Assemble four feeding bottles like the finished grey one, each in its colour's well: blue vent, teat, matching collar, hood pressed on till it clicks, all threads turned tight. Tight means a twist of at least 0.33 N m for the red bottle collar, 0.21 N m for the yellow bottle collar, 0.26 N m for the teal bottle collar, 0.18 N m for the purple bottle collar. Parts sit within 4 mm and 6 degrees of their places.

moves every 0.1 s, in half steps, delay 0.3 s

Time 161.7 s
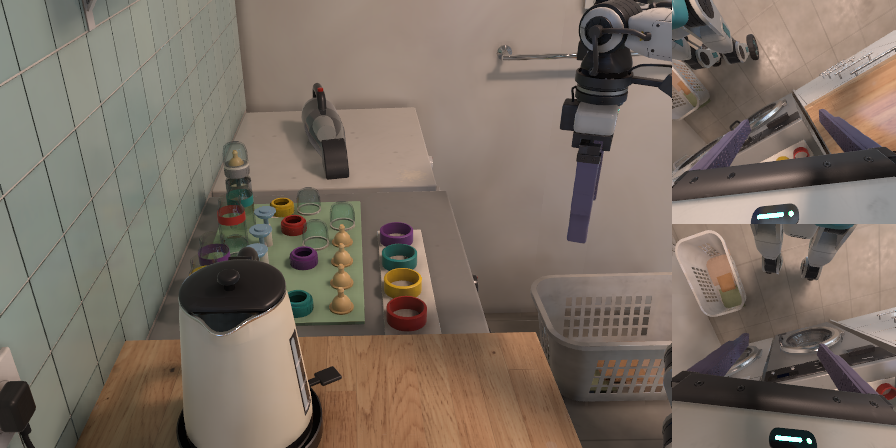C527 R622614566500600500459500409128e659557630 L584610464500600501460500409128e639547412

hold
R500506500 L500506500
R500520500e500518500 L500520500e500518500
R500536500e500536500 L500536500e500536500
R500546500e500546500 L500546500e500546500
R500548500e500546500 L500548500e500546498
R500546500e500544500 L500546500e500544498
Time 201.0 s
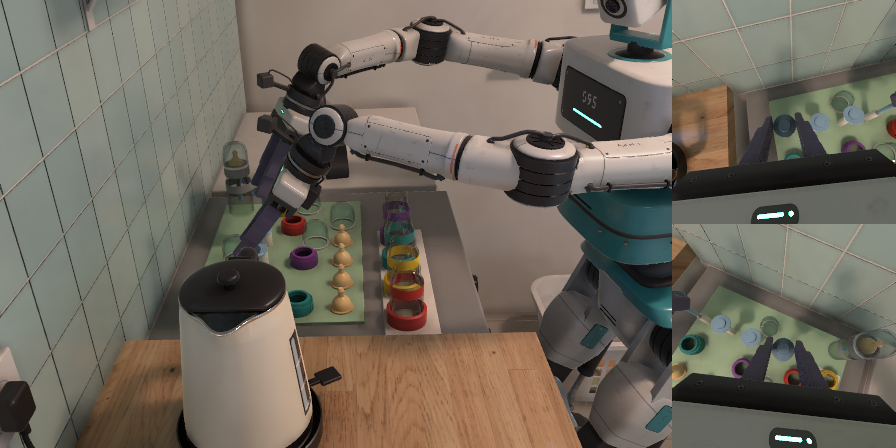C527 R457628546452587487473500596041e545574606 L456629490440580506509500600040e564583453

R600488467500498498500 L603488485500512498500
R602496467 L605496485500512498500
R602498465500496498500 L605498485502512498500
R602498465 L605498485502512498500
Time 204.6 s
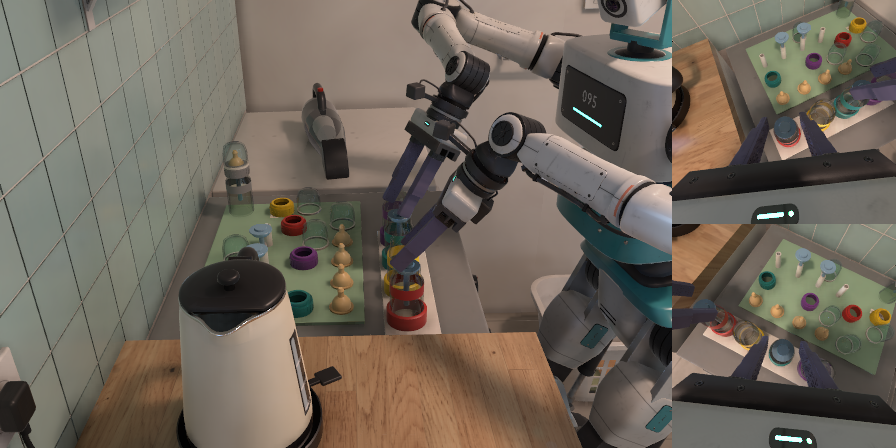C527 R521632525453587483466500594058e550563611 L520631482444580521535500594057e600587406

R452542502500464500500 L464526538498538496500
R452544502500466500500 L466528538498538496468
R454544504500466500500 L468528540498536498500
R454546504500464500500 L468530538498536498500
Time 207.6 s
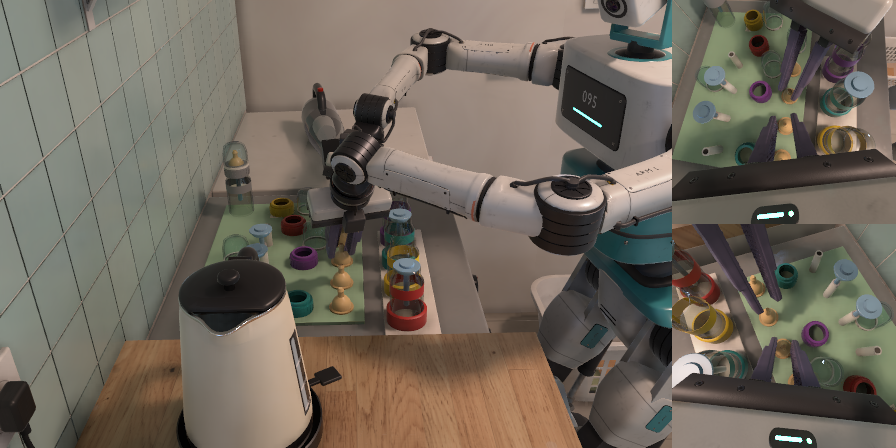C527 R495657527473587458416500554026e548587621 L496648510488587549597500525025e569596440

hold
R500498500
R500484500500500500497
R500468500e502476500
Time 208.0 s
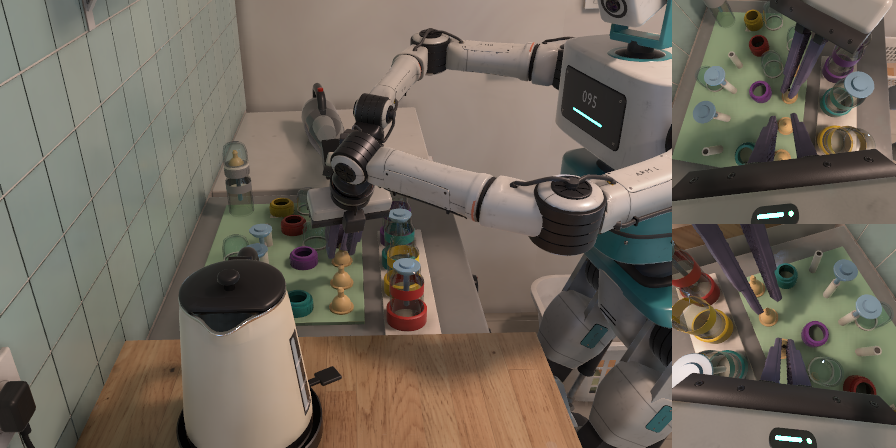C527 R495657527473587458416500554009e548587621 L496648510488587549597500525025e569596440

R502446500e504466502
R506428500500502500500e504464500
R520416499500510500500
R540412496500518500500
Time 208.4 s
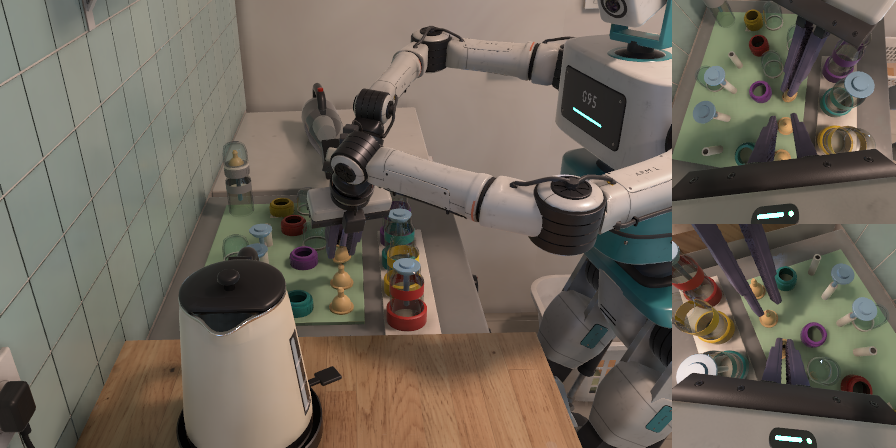C527 R495653527473587458416500554008e548585621 L496648510488587549597500525025e569596440

R562420495502526500500
R578434494502532500500
R586444494500536500500
R584454496500534498500
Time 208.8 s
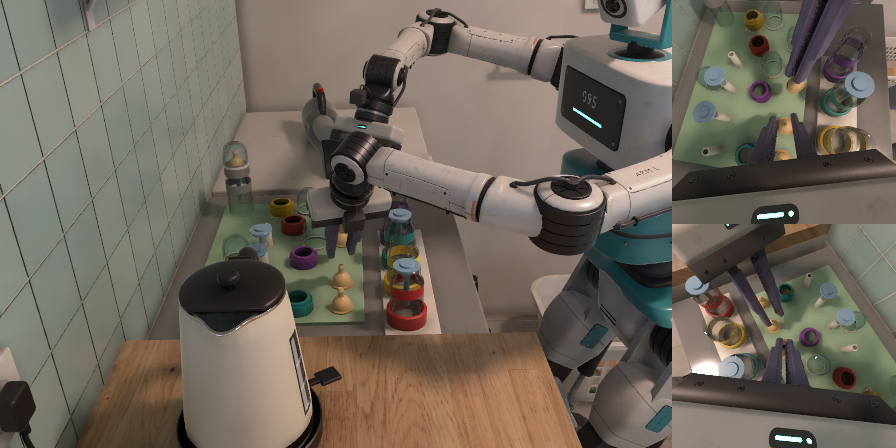C527 R502633526469586460421500562007e551573623 L495648510488587549597500525025e569596440

R562486497500526498500
R536518498500516498500
R514522499
hold
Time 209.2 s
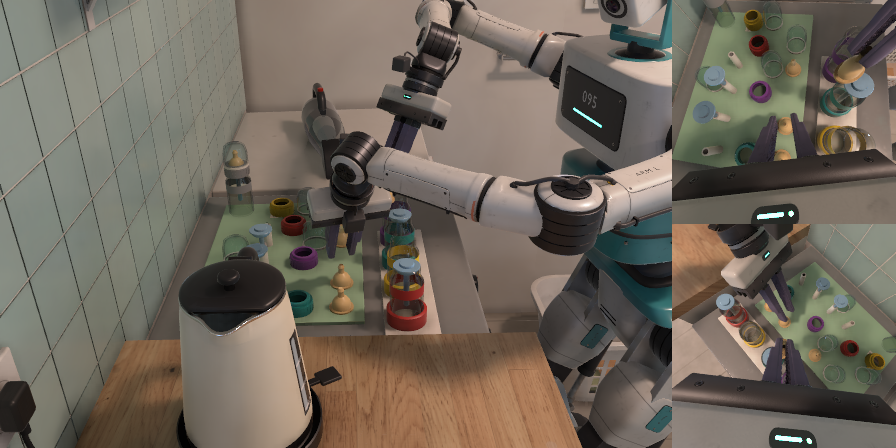C527 R518623525461586468437500578007e553564621 L496648510488587549597500525025e569596440

hold
hold
R500512500 L498514500
R500522500 L498528502
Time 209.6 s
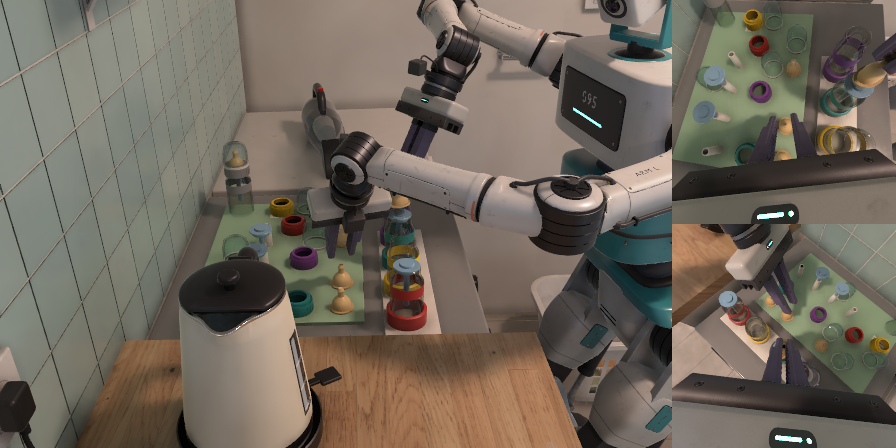C527 R523625525459587471443500582007e553563619 L496648510488587549597500525025e569596440

R500522500 L500534502
R500514498500500500519e500498496 L500532500
L500526500500500502500
R500502500 L500518500
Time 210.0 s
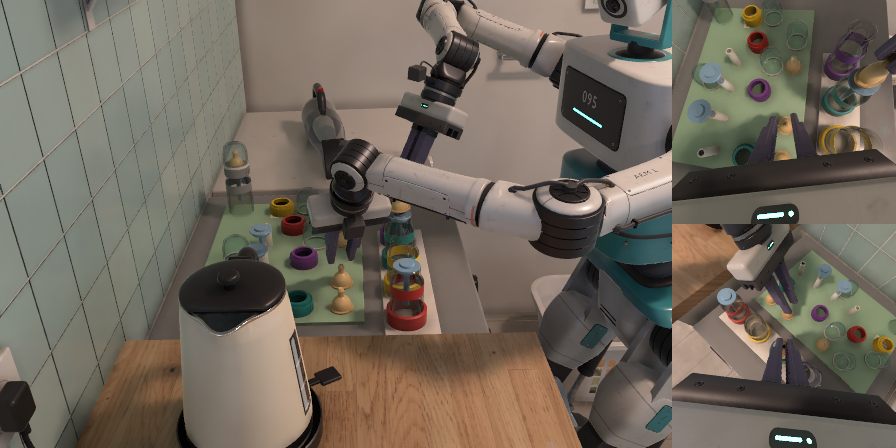C527 R523629525459587471443500582007e552565619 L495653510488587549597499525025e569599441

L498510500
hold
L500500500
L502498500500500500481
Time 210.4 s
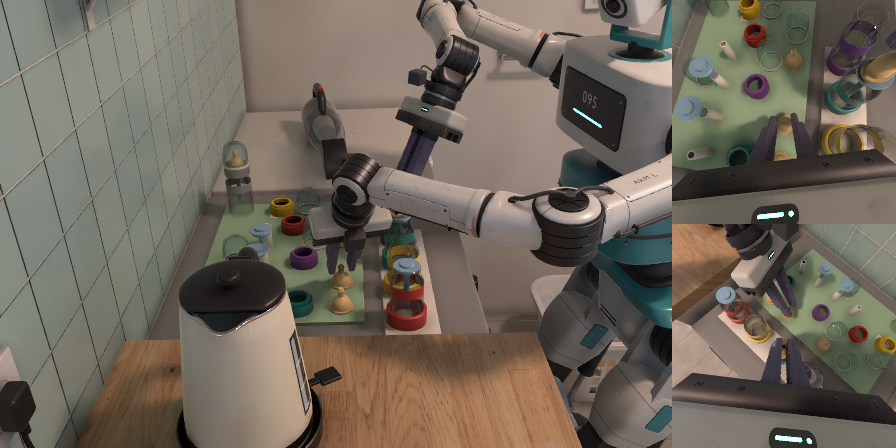C527 R523630525459587471443500582020e552564619 L495657510487586549597500525025e569601440

hold
hold
hold
hold
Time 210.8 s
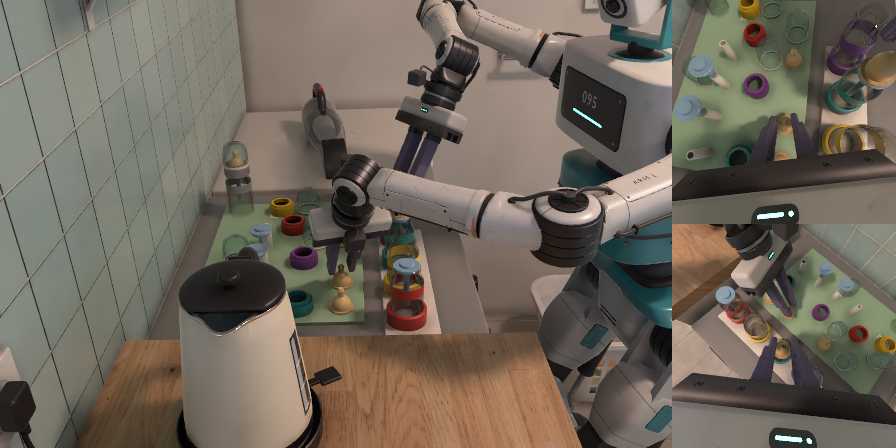C527 R523630525459587471443500582026e552564619 L495657510487586549597500525025e569601440

hold
R500498500
R500482500
R496464500 L500498500500500500497
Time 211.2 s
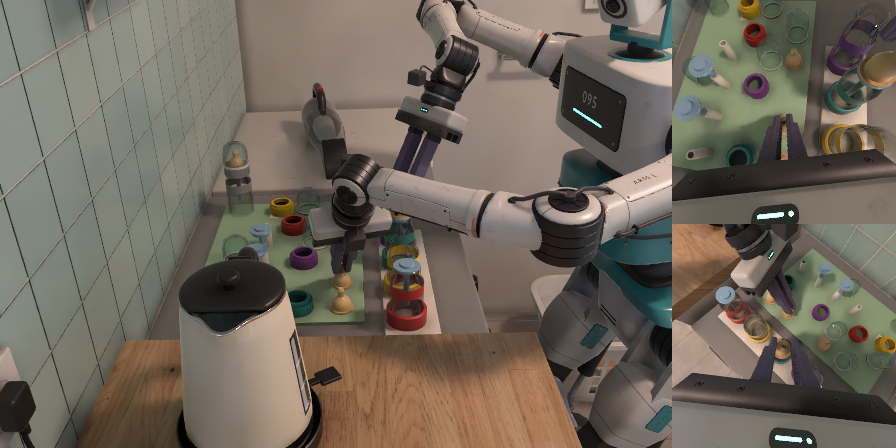C527 R523630525459587471443500582026e552564619 L495657510487586549597500525008e569601440

R478456501500502500500 L500486500
R454458502500504500500 L500472498
R428484502502508500500 L504454494500498500500
R408514503500510500500 L511438487500492500500
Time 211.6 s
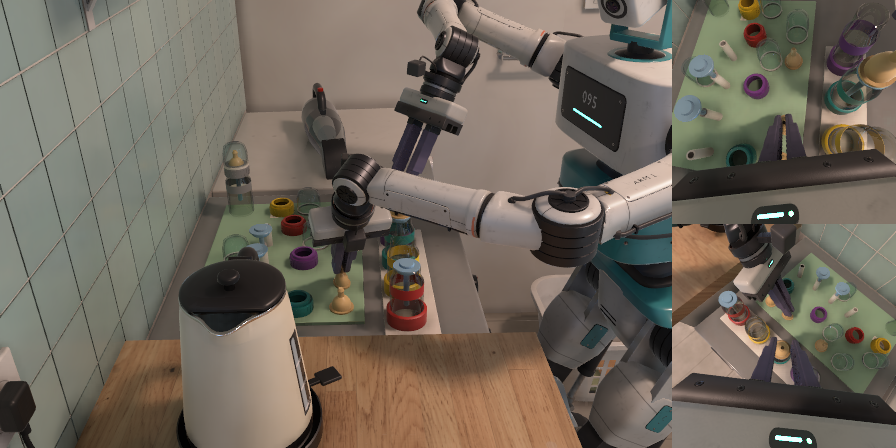C527 R520623525459587472444500583026e553562619 L495655510487586549597500525006e569600440

R400530503500510502500 L523428475500484500500
R400532503500510502532e483522473 L536428460500478498500
R400532503500510502500e482522469 L549436447500472498500
R398530503500510502500e482526465 L555446441500468500500
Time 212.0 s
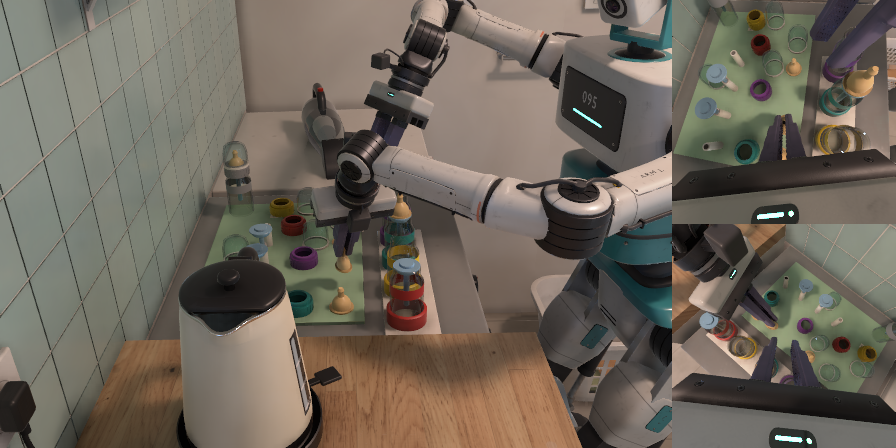C527 R502624525458587475449500586026e551565615 L498643507484586548595501531006e572594435

R398530505500510502500e482528459 L557452439500466500500
R398532505500510502500 L559452437500464498500
R400532503498510502500 L559454437502466498500
R404530503498510502500 L555462441502468498500
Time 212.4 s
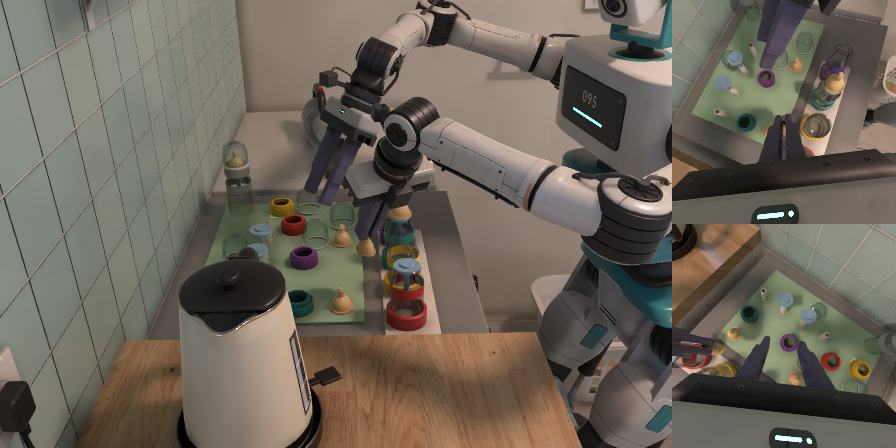C527 R480630526456587478455500590058e546571607 L509630495473586542585501553006e584588419

R420524502500508502500 L538490458500476498500
R442518501500506502500 L521518477500488498500e527500483
R470510500 L510522492500496498500e512500493
R490502499
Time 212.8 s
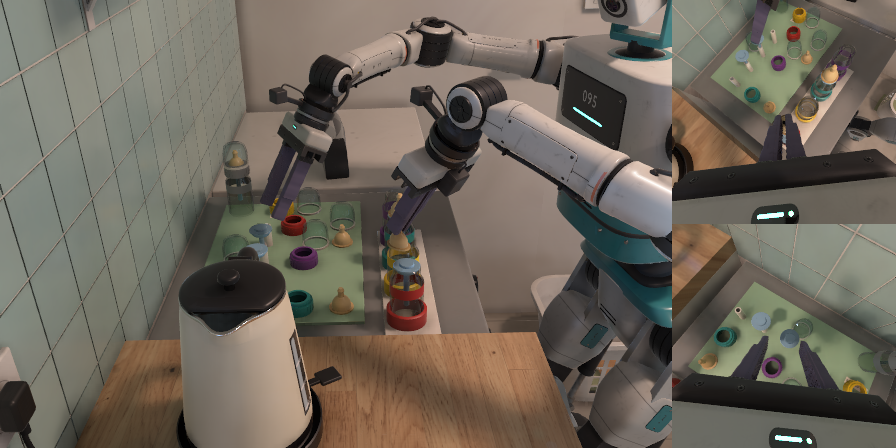C527 R462636527455587481461500592058e544576597 L520622483464586536571501570006e595585410

L500500500500500498500
hold
hold
R498518502 L500510500
